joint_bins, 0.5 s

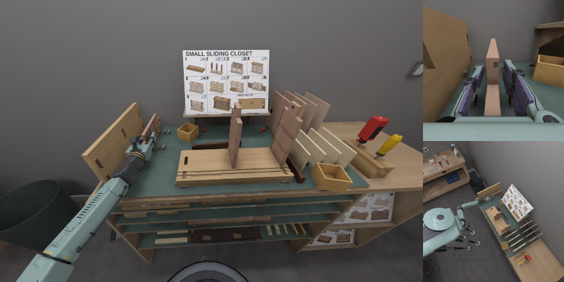R joints -94 75 92 110 -8 -17 112, 838 282 89, 100 0 -5, 0 -100 0, 40. Torso joints 613. Base. Camera 243 -5 507, 80 -4 -60, -6 -100 0

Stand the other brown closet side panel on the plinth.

128 128 128 128 128 128 128 0 128 128 128 128
